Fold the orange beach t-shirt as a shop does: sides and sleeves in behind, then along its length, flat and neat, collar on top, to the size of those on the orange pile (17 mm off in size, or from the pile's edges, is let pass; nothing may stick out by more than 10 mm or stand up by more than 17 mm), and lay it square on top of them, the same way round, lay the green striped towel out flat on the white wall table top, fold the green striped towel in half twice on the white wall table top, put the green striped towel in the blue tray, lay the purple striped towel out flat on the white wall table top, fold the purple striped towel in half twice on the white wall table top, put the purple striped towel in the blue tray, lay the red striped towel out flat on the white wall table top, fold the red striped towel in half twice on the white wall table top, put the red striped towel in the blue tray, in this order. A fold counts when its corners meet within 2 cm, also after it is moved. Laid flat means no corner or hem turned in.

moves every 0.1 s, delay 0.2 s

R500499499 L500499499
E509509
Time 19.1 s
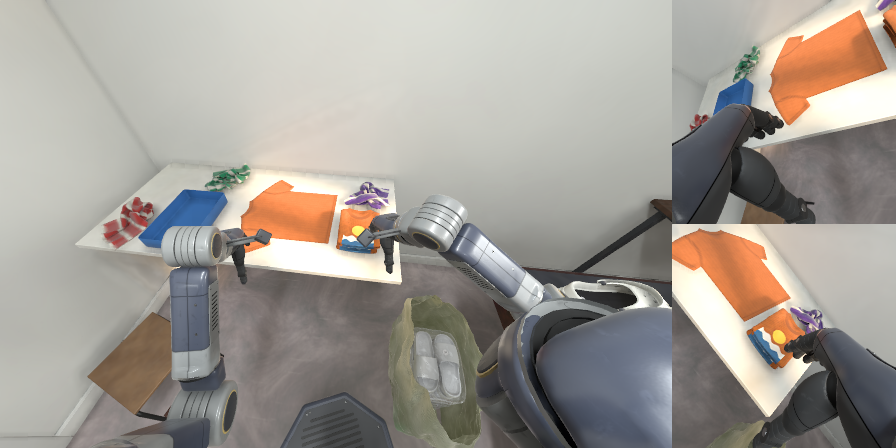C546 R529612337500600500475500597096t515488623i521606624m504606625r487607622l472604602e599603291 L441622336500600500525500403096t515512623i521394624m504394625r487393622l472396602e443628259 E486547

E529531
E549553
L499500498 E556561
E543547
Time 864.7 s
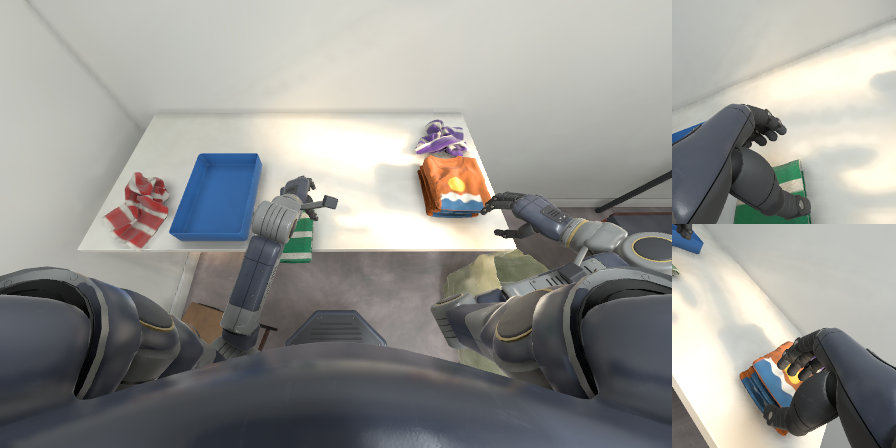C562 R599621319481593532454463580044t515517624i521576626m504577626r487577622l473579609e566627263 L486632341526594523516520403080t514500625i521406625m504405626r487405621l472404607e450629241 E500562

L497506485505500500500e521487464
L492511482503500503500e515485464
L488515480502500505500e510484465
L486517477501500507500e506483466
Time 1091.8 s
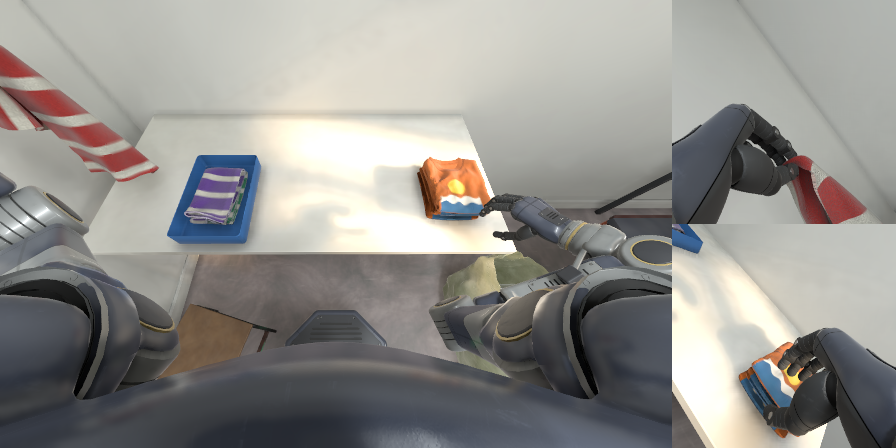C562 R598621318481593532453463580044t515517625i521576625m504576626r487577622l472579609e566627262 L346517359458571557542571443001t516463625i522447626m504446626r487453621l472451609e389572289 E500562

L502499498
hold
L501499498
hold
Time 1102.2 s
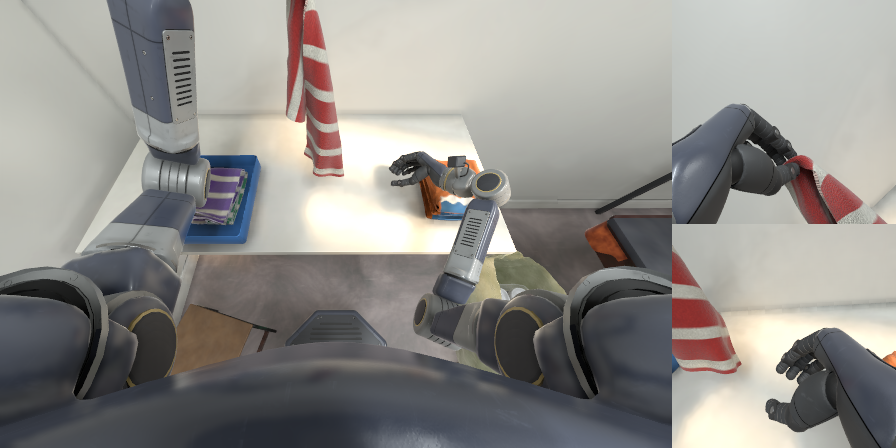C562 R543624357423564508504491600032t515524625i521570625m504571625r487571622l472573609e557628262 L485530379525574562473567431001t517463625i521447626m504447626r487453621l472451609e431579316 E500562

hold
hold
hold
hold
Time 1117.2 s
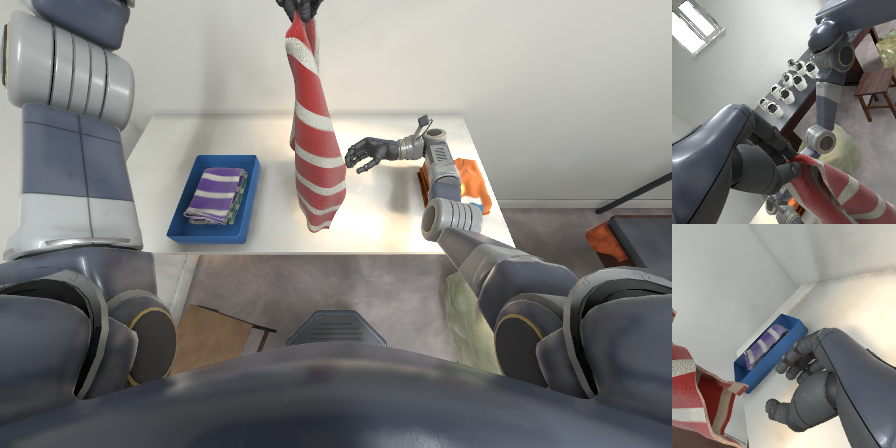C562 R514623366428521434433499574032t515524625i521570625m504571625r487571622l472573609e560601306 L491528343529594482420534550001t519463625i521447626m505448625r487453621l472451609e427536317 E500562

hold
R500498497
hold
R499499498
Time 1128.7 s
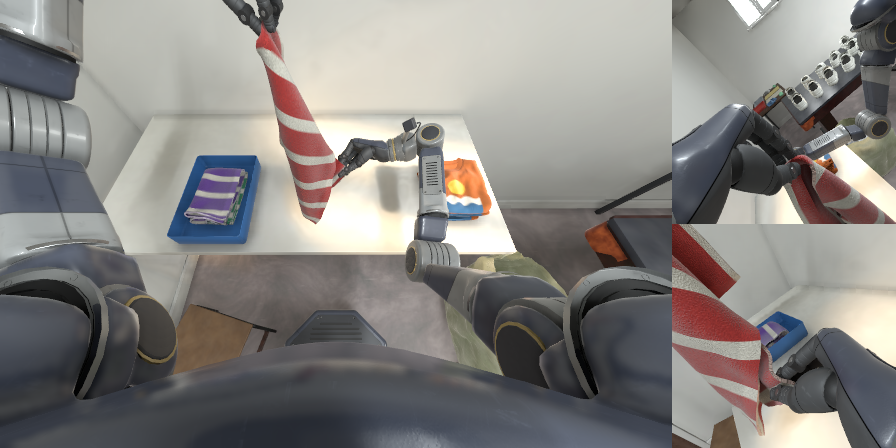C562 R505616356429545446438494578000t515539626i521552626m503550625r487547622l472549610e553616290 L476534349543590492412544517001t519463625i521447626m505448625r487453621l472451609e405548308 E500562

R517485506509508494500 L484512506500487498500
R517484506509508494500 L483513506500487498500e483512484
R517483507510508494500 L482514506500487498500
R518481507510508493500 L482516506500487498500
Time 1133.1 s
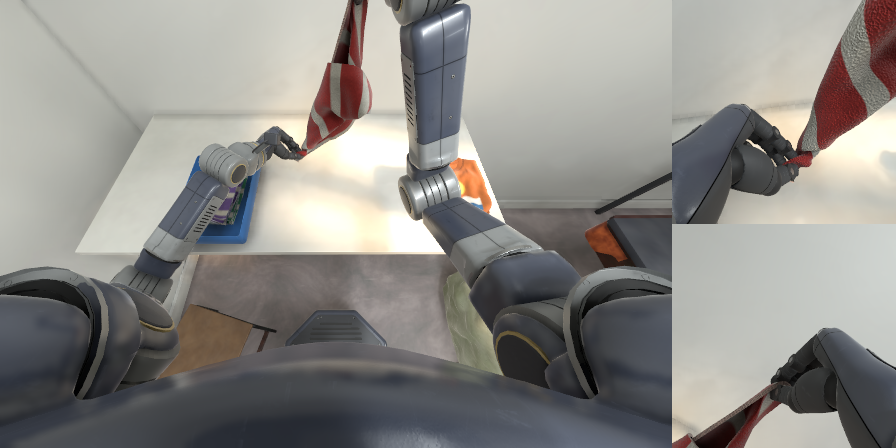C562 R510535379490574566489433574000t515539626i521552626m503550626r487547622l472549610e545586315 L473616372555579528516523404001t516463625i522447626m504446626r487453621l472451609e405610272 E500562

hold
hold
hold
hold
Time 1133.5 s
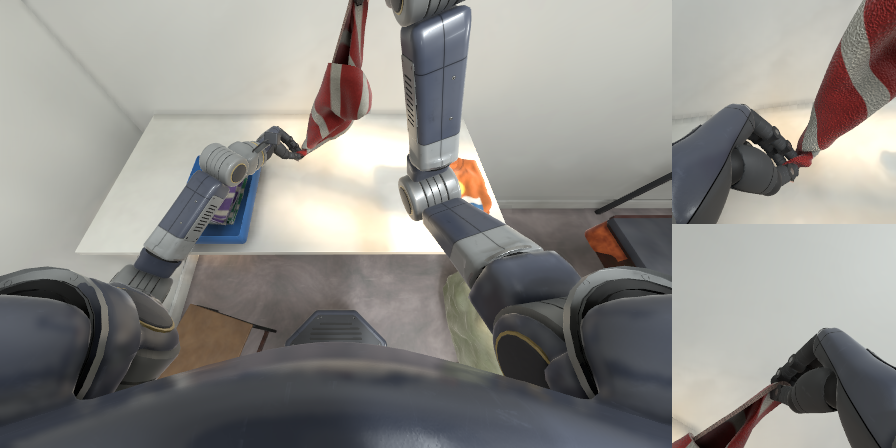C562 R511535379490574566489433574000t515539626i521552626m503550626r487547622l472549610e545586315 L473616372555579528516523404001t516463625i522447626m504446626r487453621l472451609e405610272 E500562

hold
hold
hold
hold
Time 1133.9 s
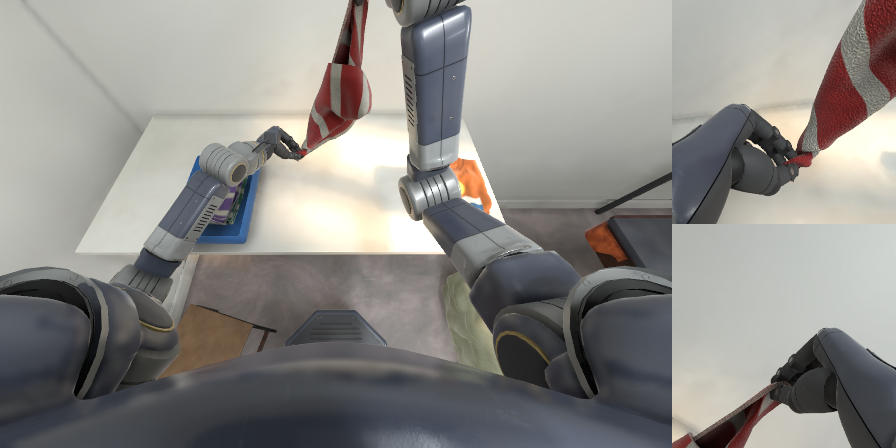C562 R511535379490574566489433574000t515539626i521552626m503550626r487547622l472549610e545586315 L473616372555579528516523404001t516463625i522447626m504446626r487453621l472451609e405610272 E500562

hold
hold
hold
hold
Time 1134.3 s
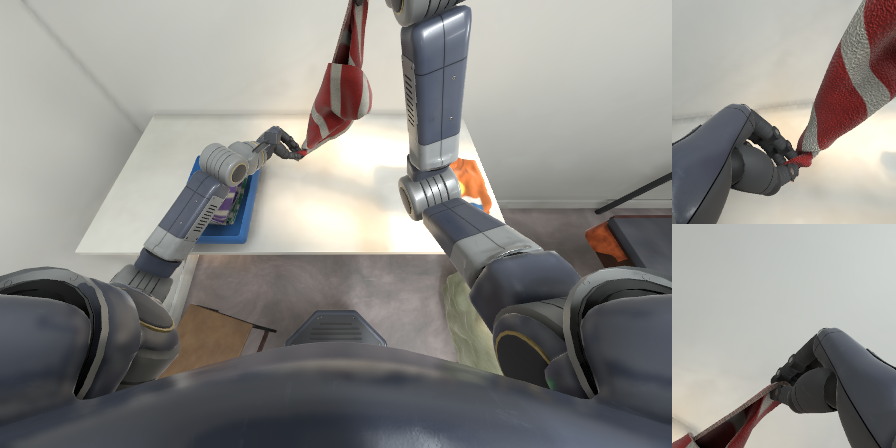C562 R511535379490574566489433574000t515539626i521552626m503550626r487547622l472549610e545586315 L473616372555579528516523404001t516463625i522447626m504446626r487453621l472451609e405610272 E500562

hold
hold
hold
hold
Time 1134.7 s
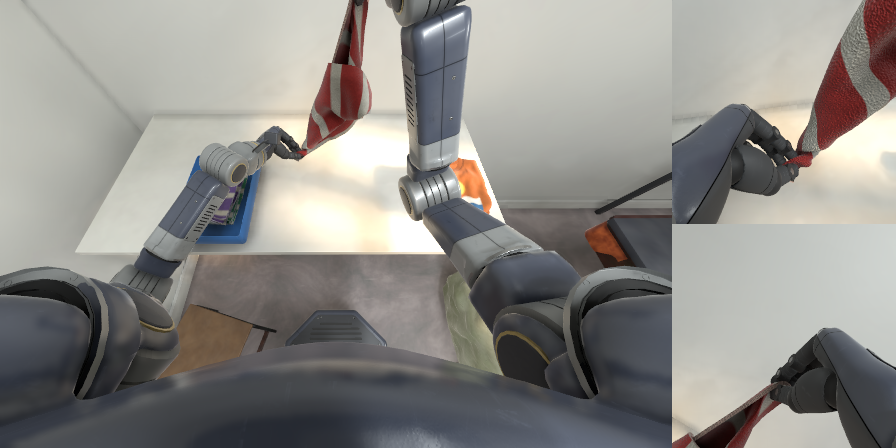C562 R511535379490574566489433574000t515539626i521552626m503550626r487547622l472549610e545586315 L473616372555579528516523404001t516463625i522447626m504446626r487453621l472451609e405610272 E500562

hold
hold
hold
Lt501484494i499508496m500504497r500497501l500498500
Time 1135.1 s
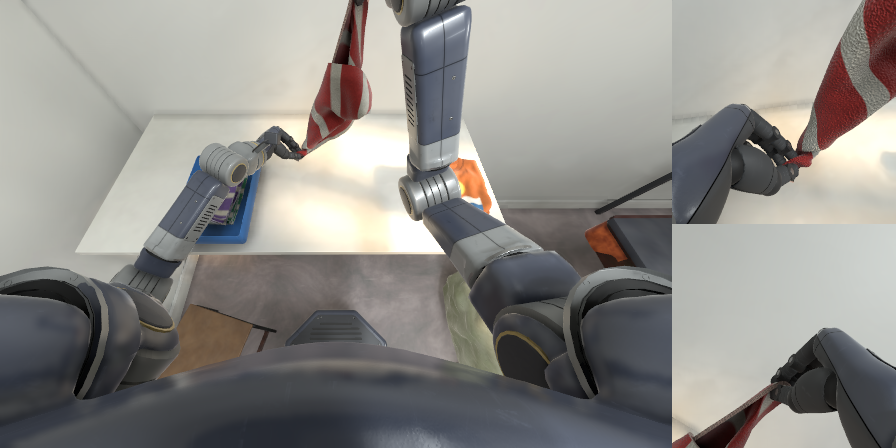C562 R511535379490574566489433574000t515539626i521552626m503550626r487547622l472549610e545586315 L473616372555579528516523404001t516463625i522447626m504446626r487453621l472451609e405610272 E500562

Lt500497498i499498499m499495499r499488501l499491501
Lt499510499i500484500m500488499r499477502l499480501
Lt499515500i500484500m500488499r500484500l500481500
Lt499515501i500487500m500488500r501492499l501488499
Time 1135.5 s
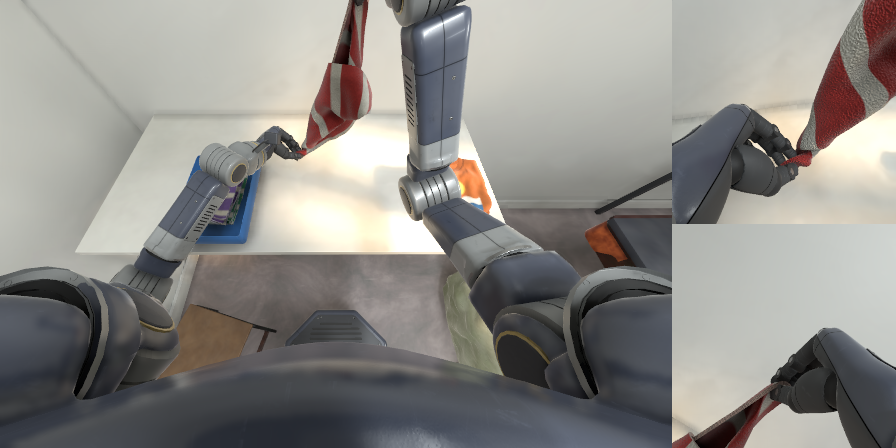C562 R511535379490574566489433574000t515539626i521552626m503550626r487547622l472549610e545586315 L473616372555579528516523404004t516462624i521444626m504442625r487445622l471445610e405610272 E500562

Lt500507500i500496499m500494500r501496499l501494499
Lt500502500
hold
hold
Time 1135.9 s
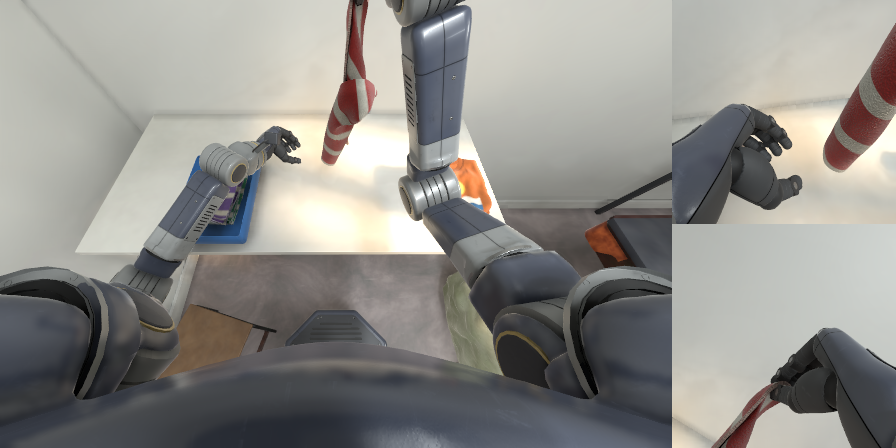C562 R511535379490574566489433574000t515539626i521552626m503550626r487547622l472549610e545586315 L473616372555579528516523404032t515477624i521430625m504430625r488431622l472428609e405610272 E500562

hold
L500500499
L500501499500500499500
L499502499499500497500
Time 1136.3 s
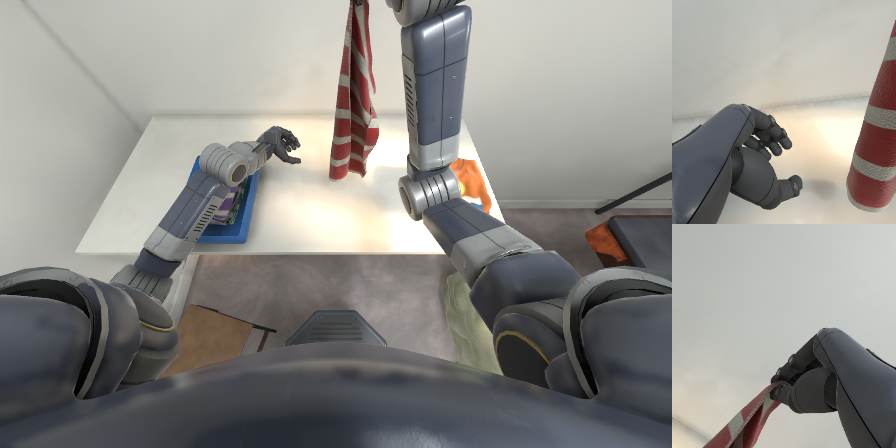C562 R511535379490574566489433574000t515539626i521552626m503550626r487547622l472549610e545586315 L473616372555579528516523404032t515477624i521430625m504430625r488430622l472427609e405610272 E500562

L498502499499501496500
L498502499499501495500
L498503499498501495500
L498504499498502495500
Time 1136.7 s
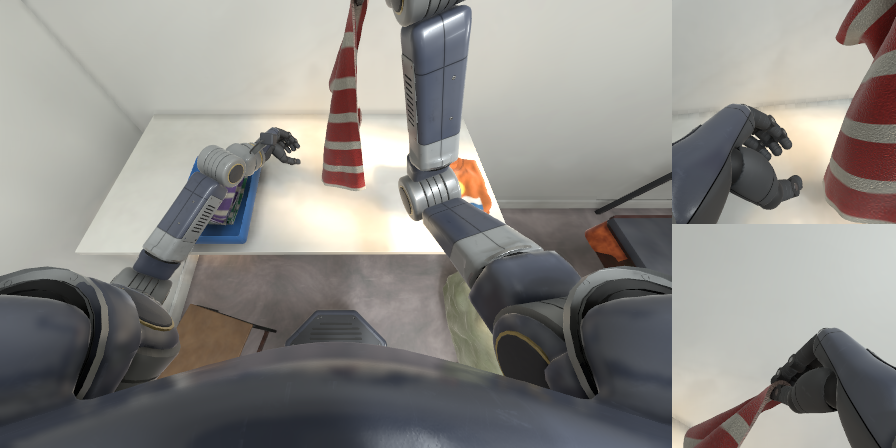C562 R511535379490574566489433574000t515539626i521552626m503550626r487547622l472549610e545586315 L472617372559576526516521404032t515477624i521430625m504430625r488430622l472427609e405611271 E500562

L498504499499502495500
L497504499499501495500
L498504499498501495500
L498503499499501496500
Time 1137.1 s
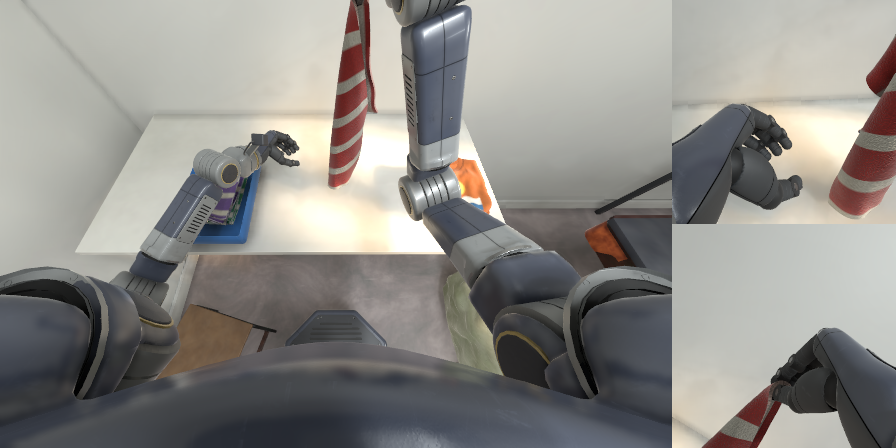C562 R511535379490574566489433574000t515539626i521552626m503550626r487547622l472549610e545586315 L471619372565572523515517403032t515477624i521430625m504430625r488430622l472427609e404611269 E500562

hold
hold
hold
hold
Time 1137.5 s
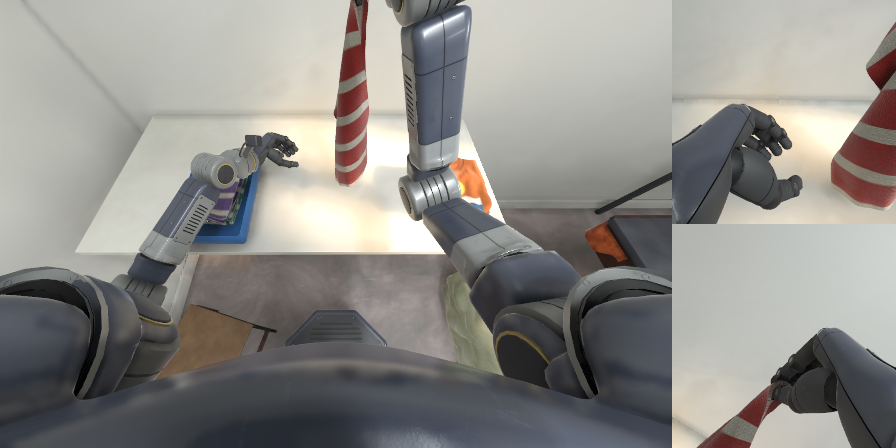C562 R511535379490574566489433574000t515539626i521552626m503550626r487547622l472549610e545586315 L470620372569569521515515402032t515477624i521430625m504430625r488430622l472427609e404611268 E500562

hold
L502499499
hold
hold
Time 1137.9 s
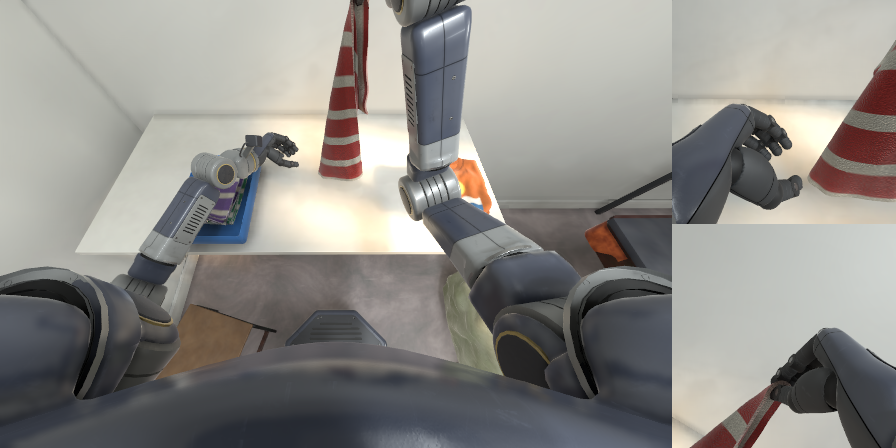C562 R511535379490574566489433574000t515539626i521552626m503550626r487547622l472549610e545586315 L471620372569569521515515402032t515477624i521430625m504430625r488430622l472427609e404611268 E500562

hold
hold
hold
hold
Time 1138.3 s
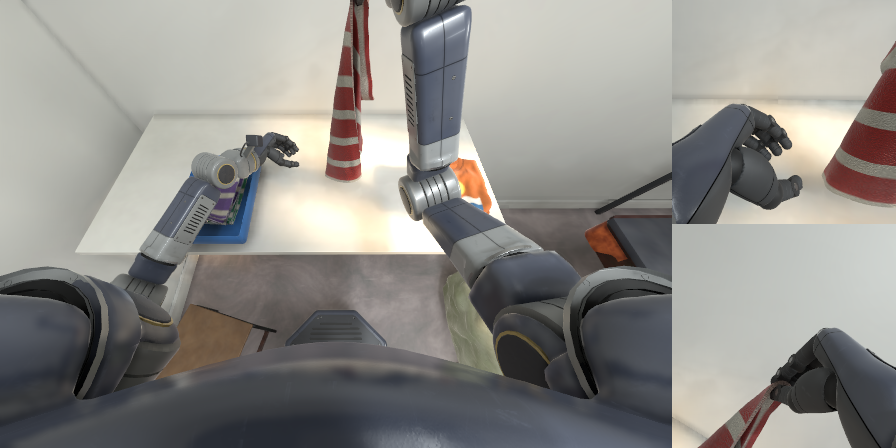C562 R511535379490574566489433574000t515539626i521552626m503550626r487547622l472549610e545586315 L471620372569569521515515402032t515477624i521430625m504430625r488430622l472427609e404611268 E500562

hold
hold
hold
hold
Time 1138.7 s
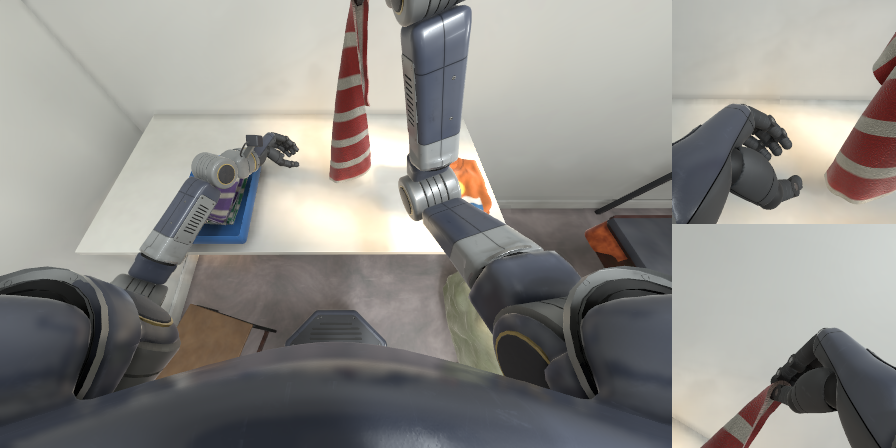C562 R511535379490574566489433574000t515539626i521552626m503550626r487547622l472549610e545586315 L471620372569569521515515402032t515477624i521430625m504430625r488430622l472427609e404611268 E500562

hold
hold
hold
hold
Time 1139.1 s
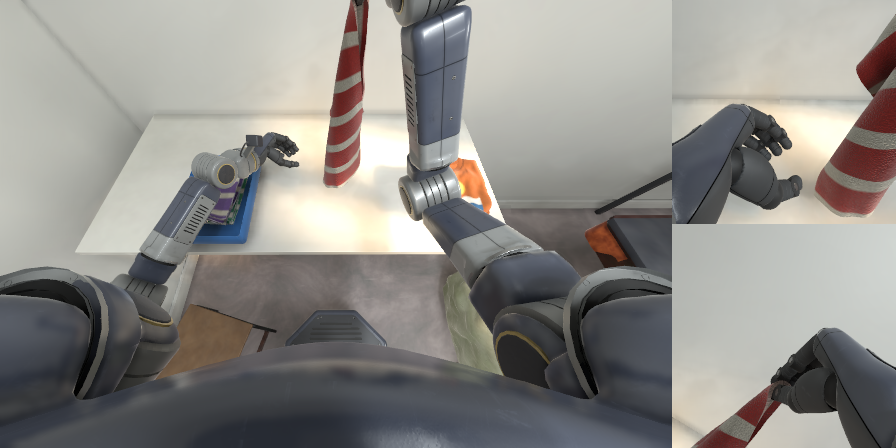C562 R511535379490574566489433574000t515539626i521552626m503550626r487547622l472549610e545586315 L471620372569569521515515402032t515477624i521430625m504430625r488430622l472427609e404611268 E500562

hold
hold
hold
hold
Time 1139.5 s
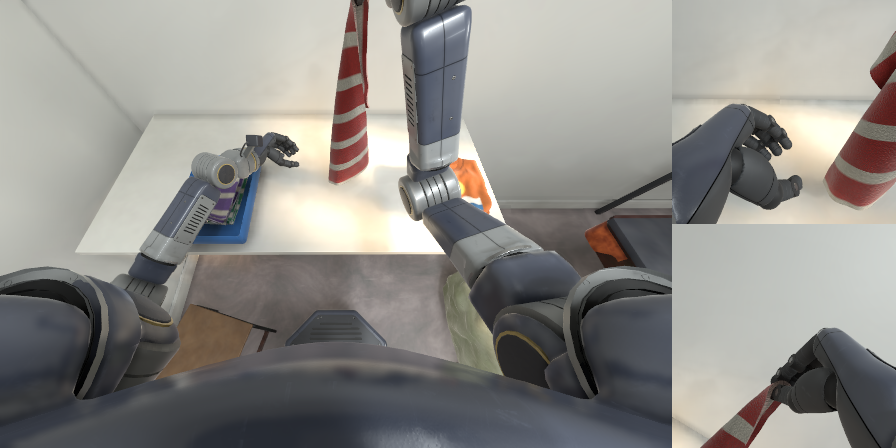C562 R511535379490574566489433574000t515539626i521552626m503550626r487547622l472549610e545586315 L471620372569569521515515402032t515477624i521430625m504430625r488430622l472427609e404611268 E500562

hold
hold
hold
hold
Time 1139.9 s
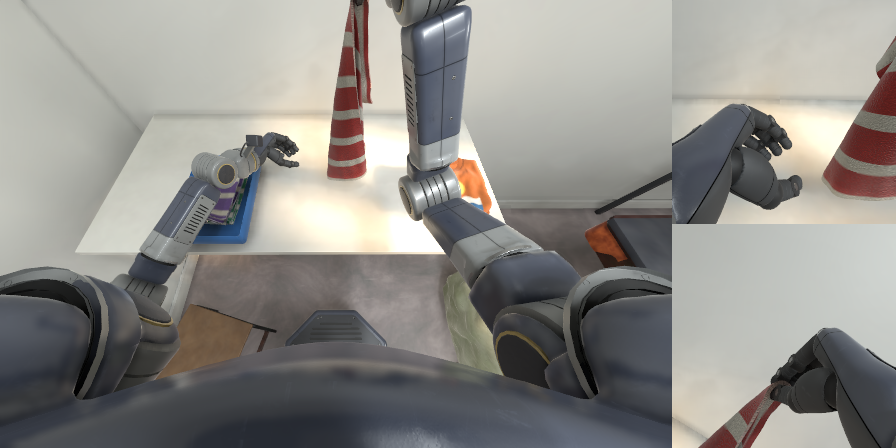C562 R511535379490574566489433574000t515539626i521552626m503550626r487547622l472549610e545586315 L471620372569569521515515402032t515477624i521430625m504430625r488430622l472427609e404611268 E500562

hold
hold
hold
hold
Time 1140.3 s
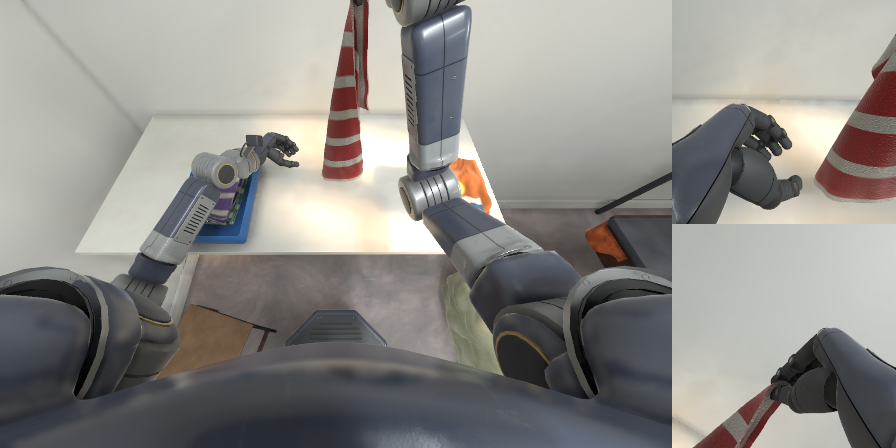C562 R511535379490574566489433574000t515539626i521552626m503550626r487547622l472549610e545586315 L471620372569569521515515402032t515477624i521430625m504430625r488430622l472427609e404611268 E500562

hold
hold
hold
hold
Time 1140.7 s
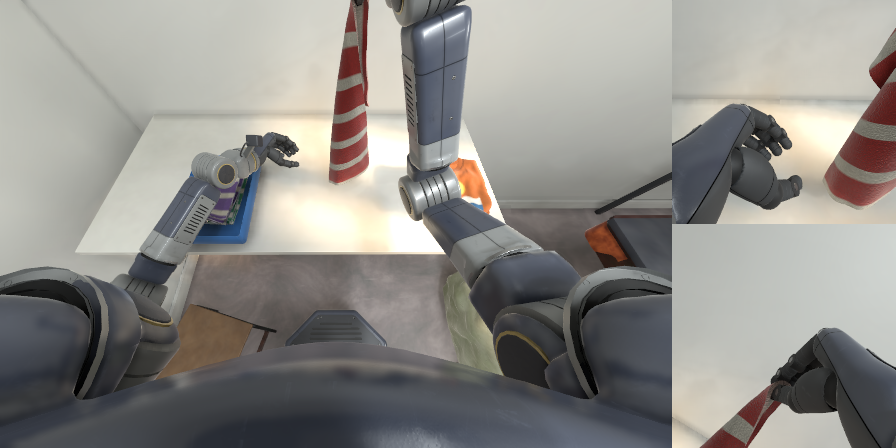C562 R511535379490574566489433574000t515539626i521552626m503550626r487547622l472549610e545586315 L471620372569569521515515402032t515477624i521430625m504430625r488430622l472427609e404611268 E500562

hold
hold
hold
hold
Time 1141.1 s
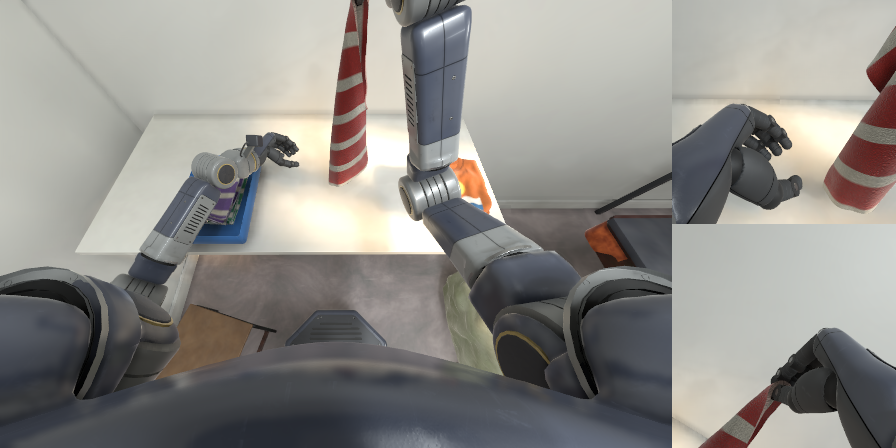C562 R511535379490574566489433574000t515539626i521552626m503550626r487547622l472549610e545586315 L471620372569569521515515402032t515477624i521430625m504430625r488430622l472427609e404611268 E500562

hold
hold
hold
hold
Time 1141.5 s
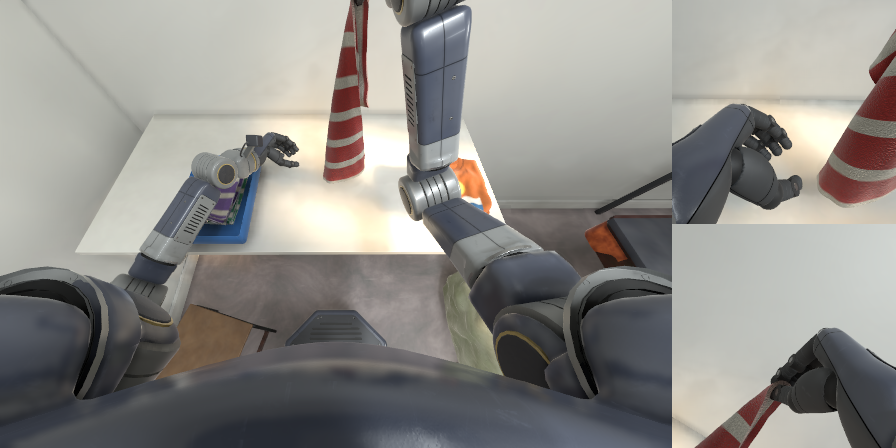C562 R511535379490574566489433574000t515539626i521552626m503550626r487547622l472549610e545586315 L471620372569569521515515402032t515477624i521430625m504430625r488430622l472427609e404611268 E500562

hold
hold
hold
hold
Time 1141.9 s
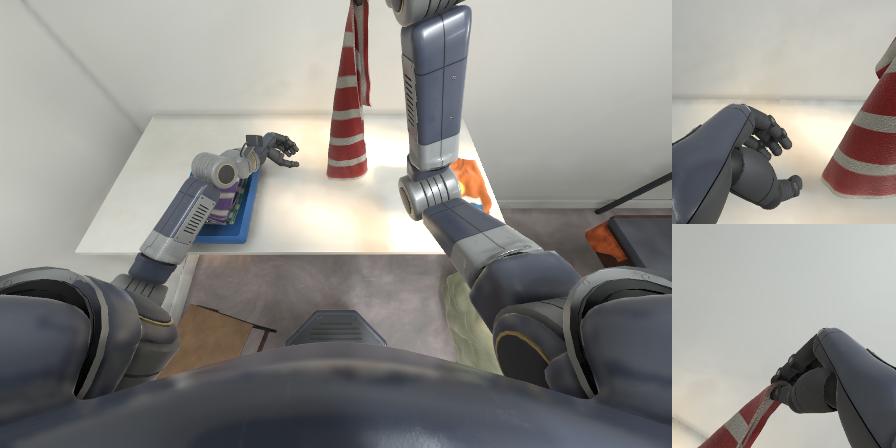C562 R511535379490574566489433574000t515539626i521552626m503550626r487547622l472549610e545586315 L471620372569569521515515402032t515477624i521430625m504430625r488430622l472427609e404611268 E500562

hold
hold
hold
hold
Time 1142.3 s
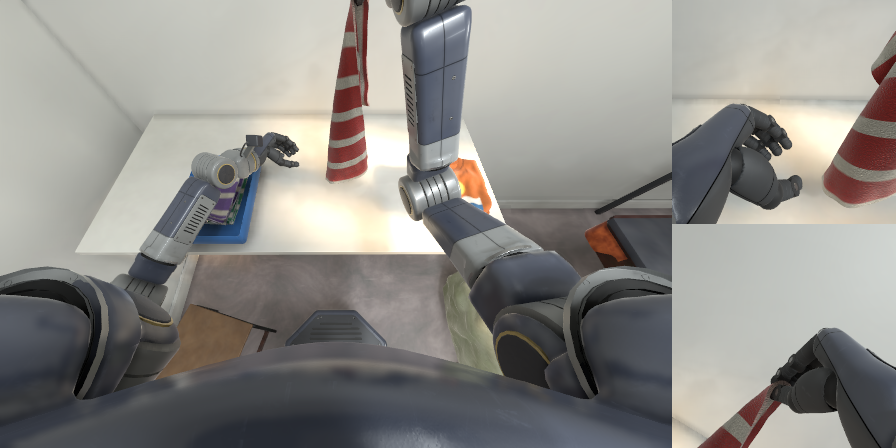C562 R511535379490574566489433574000t515539626i521552626m503550626r487547622l472549610e545586315 L471620372569569521515515402032t515477624i521430625m504430625r488430622l472427609e404611268 E500562

hold
hold
hold
hold
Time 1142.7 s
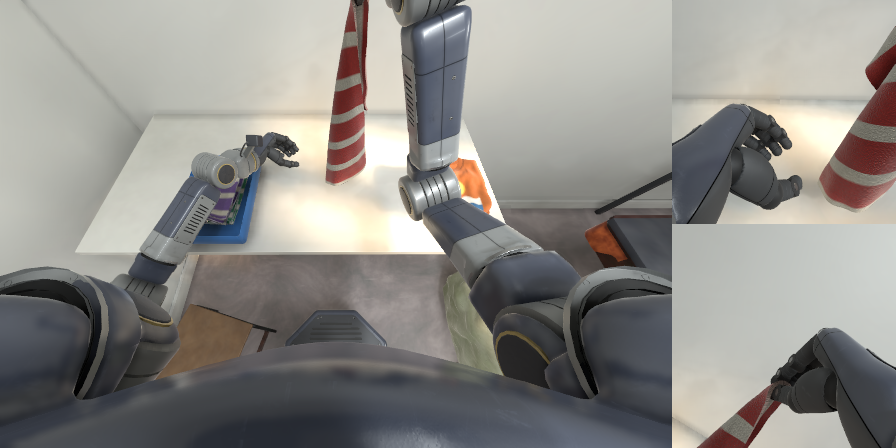C562 R511535379490574566489433574000t515539626i521552626m503550626r487547622l472549610e545586315 L471620372569569521515515402032t515477624i521430625m504430625r488430622l472427609e404611268 E500562

hold
hold
hold
hold
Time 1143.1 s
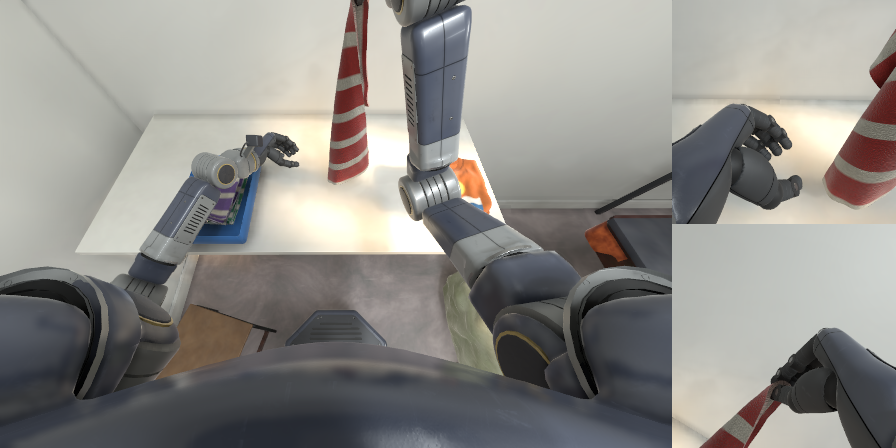C562 R511535379490574566489433574000t515539626i521552626m503550626r487547622l472549610e545586315 L471620372569569521515515402032t515477624i521430625m504430625r488430622l472427609e404611268 E500562

hold
hold
hold
hold
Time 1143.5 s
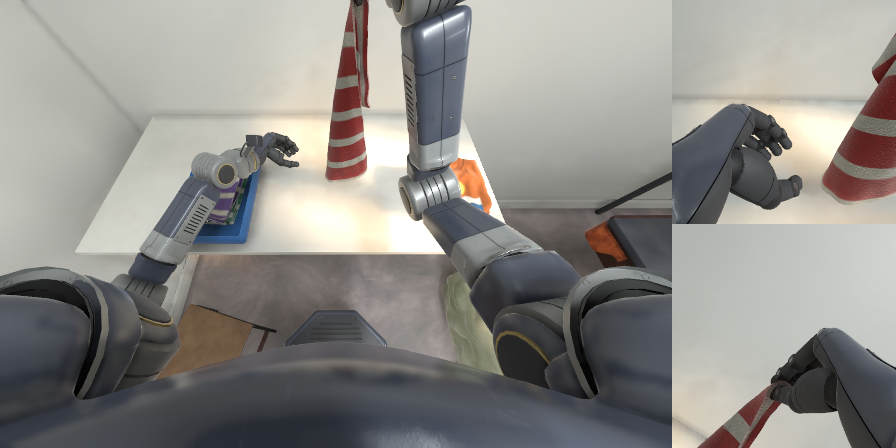C562 R511535379490574566489433574000t515539626i521552626m503550626r487547622l472549610e545586315 L471620372569569521515515402032t515477624i521430625m504430625r488430622l472427609e404611268 E500562

hold
hold
hold
hold
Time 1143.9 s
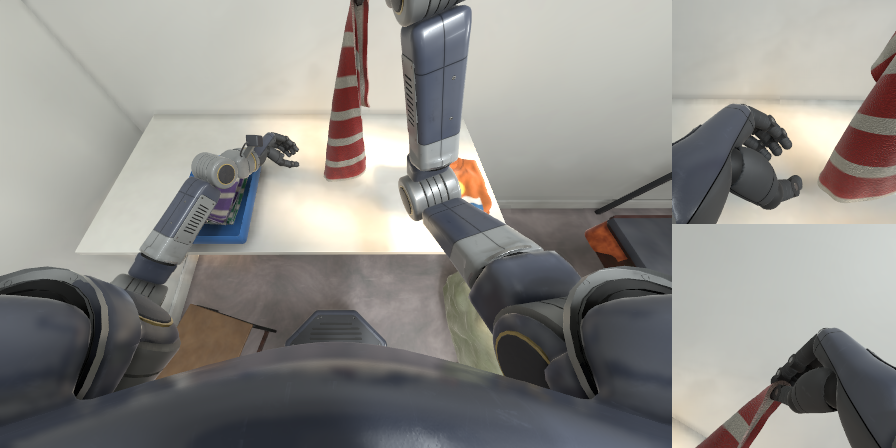C562 R511535379490574566489433574000t515539626i521552626m503550626r487547622l472549610e545586315 L471620372569569521515515402032t515477624i521430625m504430625r488430622l472427609e404611268 E500562

hold
hold
hold
hold
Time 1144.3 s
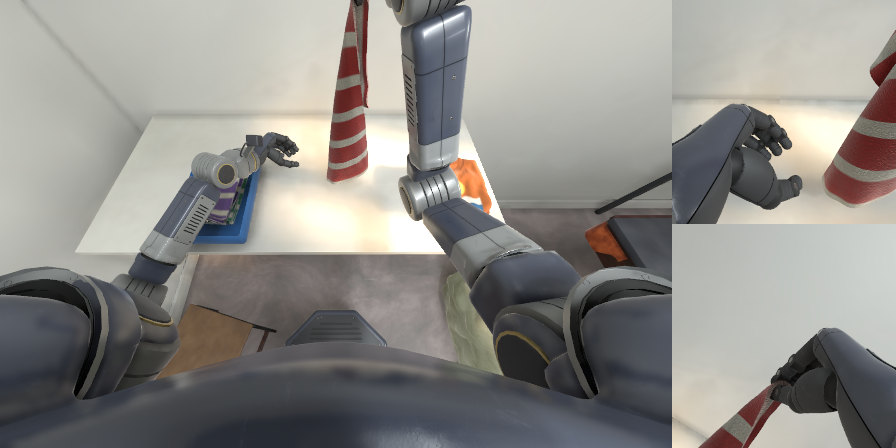C562 R511535379490574566489433574000t515539626i521552626m503550626r487547622l472549610e545586315 L471620372569569521515515402032t515477624i521430625m504430625r488430622l472427609e404611268 E500562

hold
hold
hold
hold
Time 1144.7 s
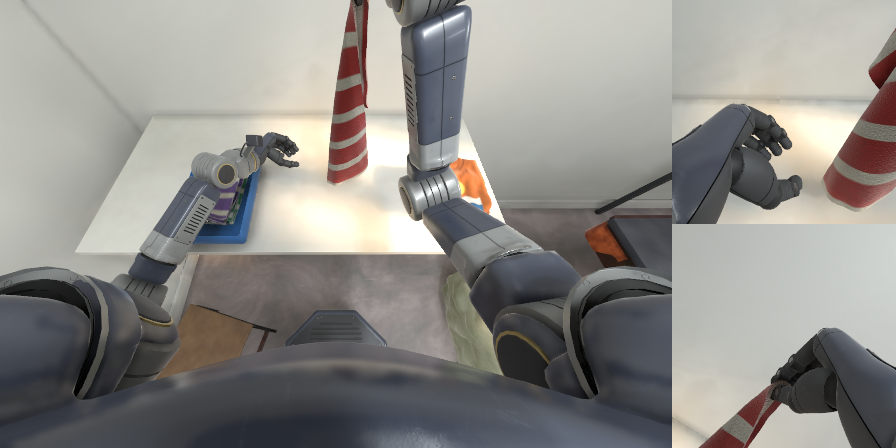C562 R511535379490574566489433574000t515539626i521552626m503550626r487547622l472549610e545586315 L471620372569569521515515402032t515477624i521430625m504430625r488430622l472427609e404611268 E500562

hold
hold
hold
hold
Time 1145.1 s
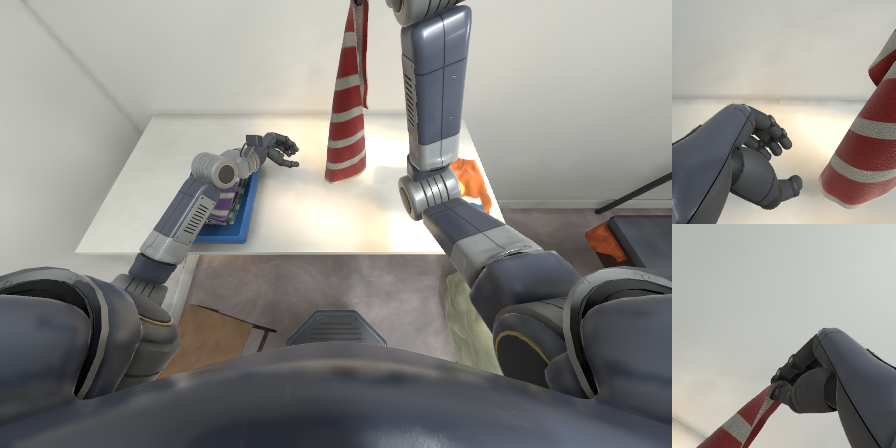C562 R511535379490574566489433574000t515539626i521552626m503550626r487547622l472549610e545586315 L471620372569569521515515402032t515477624i521430625m504430625r488430622l472427609e404611268 E500562

hold
R501499499500500498500
R500498499499499496500
R500498499498499493500
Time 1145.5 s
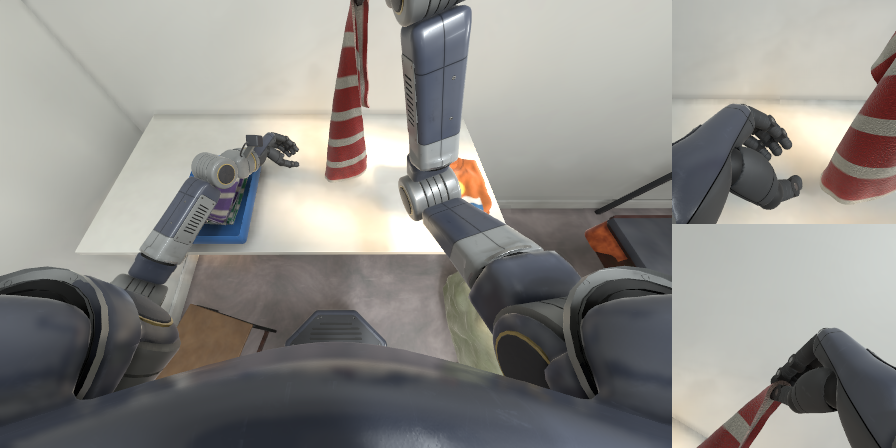C562 R511535379491574566489433574000t515539626i521552626m503550626r487547622l472549610e545586315 L471620372569569521515515402032t515477624i521430625m504430625r488430622l472427609e404611268 E500562

R500498499497499491500
R500498499497499489500
R500498499497499488500
R500498499497499487500
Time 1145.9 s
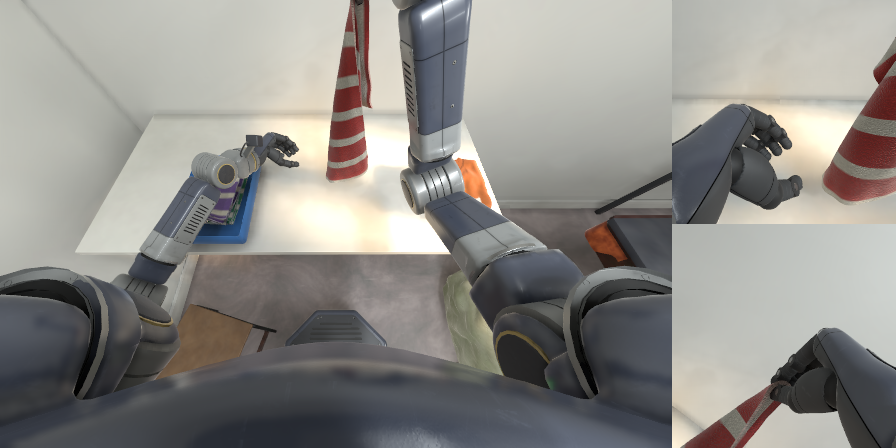C562 R511535379498577563480438576000t515539626i521552626m503550626r487547622l472549610e545583317 L471620372569569521515515402032t515477624i521430625m504430625r488430622l472427609e404611268 E500562

R500498499497499487500
R499498498497500488500
R499499498497500488500
R499498499498500487500
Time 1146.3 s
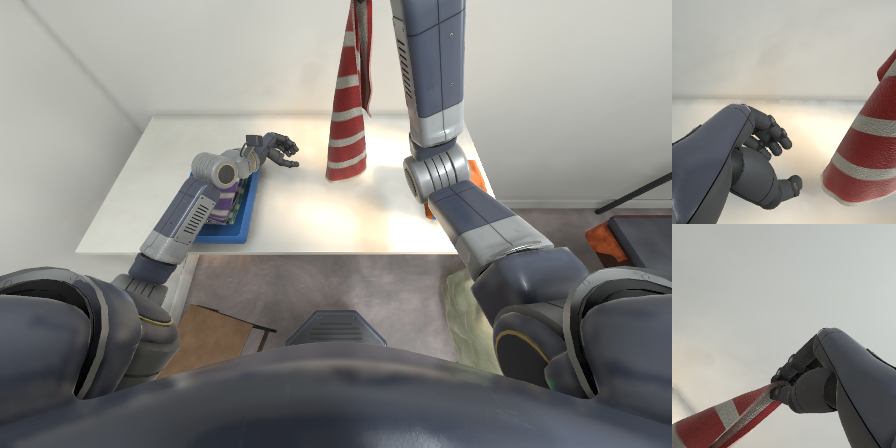C562 R511534379513579560468446578000t515539626i521552626m503550626r487547622l472549610e546577319 L471620372569569521515515402032t515477624i521430625m504430625r488430622l472427609e404611268 E500562

R500499499498500487500
R500499499498500488500
R499499499498500488500
R499499499498501488500
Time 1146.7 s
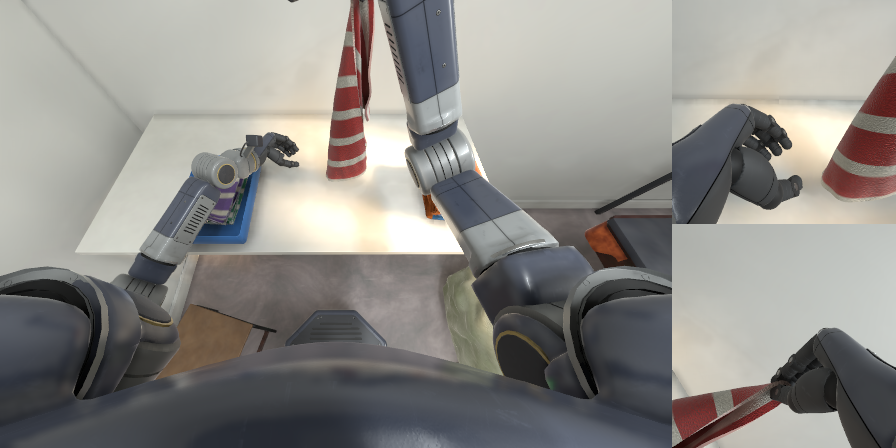C562 R511534379528577557459456580000t515539626i521552626m503550626r487547622l472549610e545572320 L471620372569569521515515402032t515477624i521430625m504430625r488430622l472427609e404611268 E500562

R499499498499501488500
R499499498499501487500
R500499499499501487500
R500499499499502488500
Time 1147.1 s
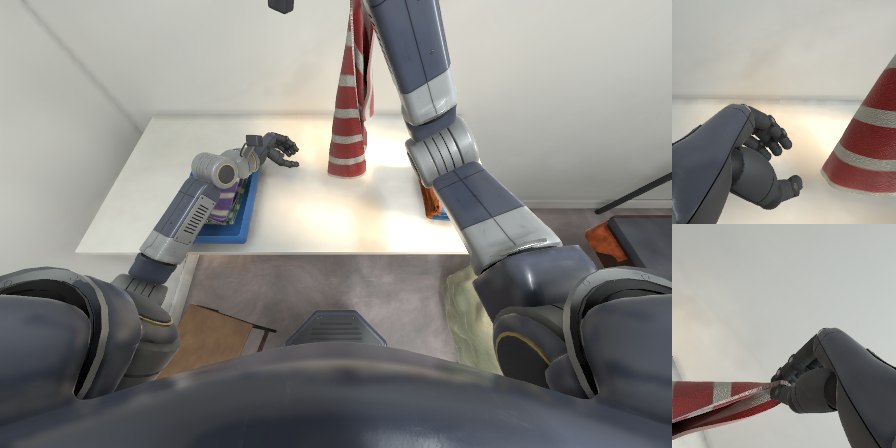C562 R510534379543572554452467581000t515539626i521552626m503550626r487547622l472549610e545567321 L471620372569569521515515402032t515477624i521430625m504430625r488430622l472427609e404611268 E500562

R500500499500502488500
R500499499500502488500
R500499499500502488500
R499500498500502488500e501492501
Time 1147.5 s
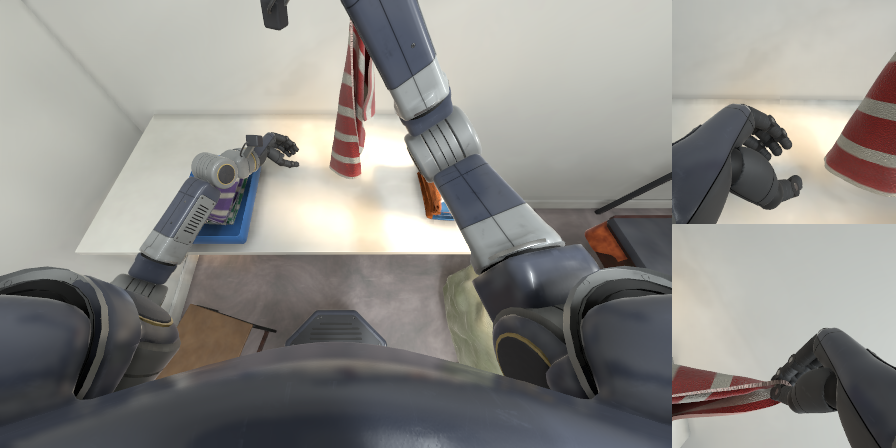C562 R510534379558563552449477583000t515539626i521552626m503550626r487547622l472549610e544564321 L471620372569569521515515402032t515477624i521430625m504430625r488430622l472427609e404611268 E500562

R499500498501502488500
R500500499501503488500
R500501499501503488500
R500500499502502488500
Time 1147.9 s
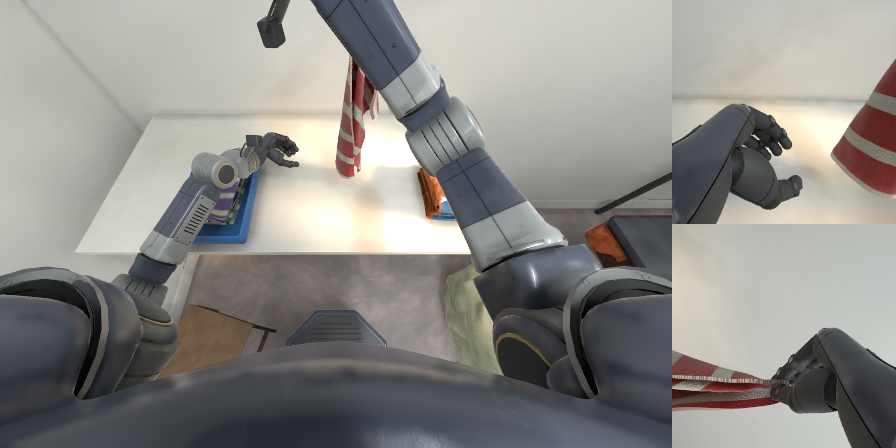C562 R510533379570550551449486585000t515540626i521552626m503550626r487547622l472549610e544561322 L471620372569569521515515402032t515477624i521430625m504430625r488430622l472427609e404611268 E500562

R501500499502502488500
R501500499502503488500
R500500498502503489500
R500500498503503490500
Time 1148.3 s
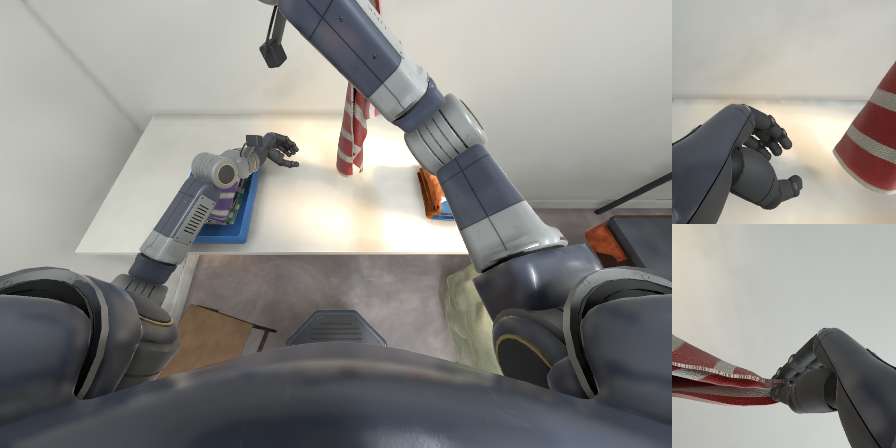C562 R510533379580535548450494587000t515540626i521552626m503550626r487547622l472549610e543560322 L471620372569569521515515402032t515477624i521430625m504430625r488430622l472427609e404611268 E500562

R501500499503503491500
R501500499502502493500
R501500499501501495500
R502500499501501497500
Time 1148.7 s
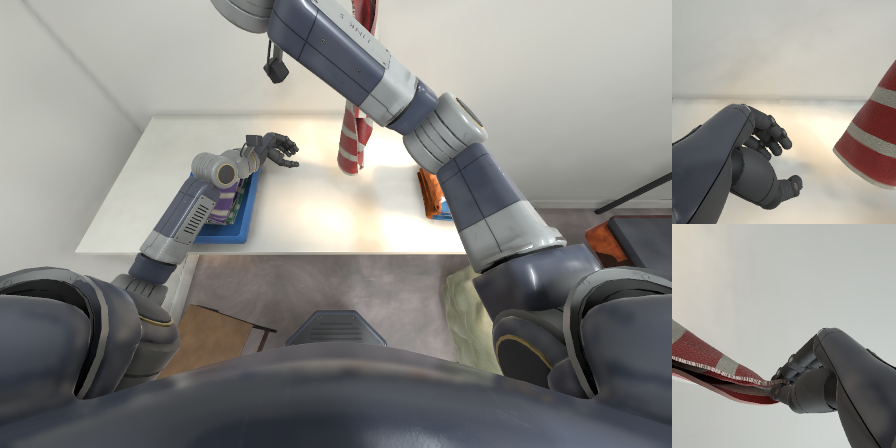C562 R510533379586521546454498589000t515540626i521552626m503550626r487547622l472549610e543559322 L471620372569569521515515402032t515477624i521430625m504430625r488430622l472427609e404611268 E500562

hold
hold
R501499498
hold
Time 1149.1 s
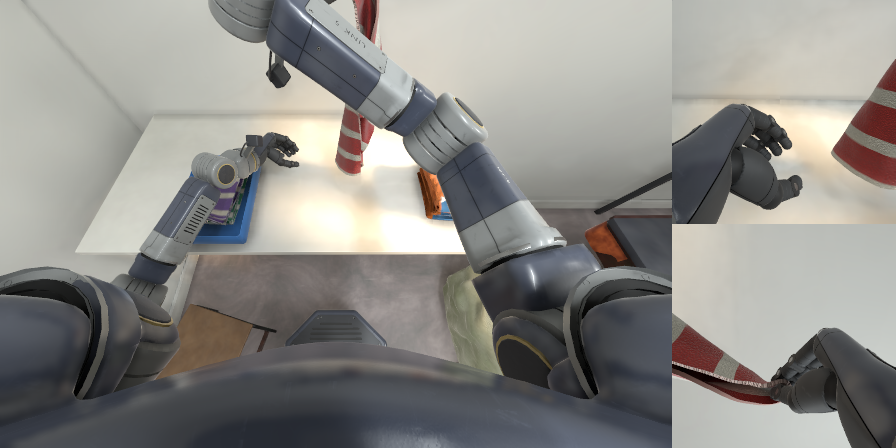C562 R510533379588517545455498589000t515540626i521552626m503550626r487547622l472549610e543559322 L471620372569569521515515402032t515477624i521430625m504430625r488430622l472427609e404611268 E500562

hold
hold
hold
hold
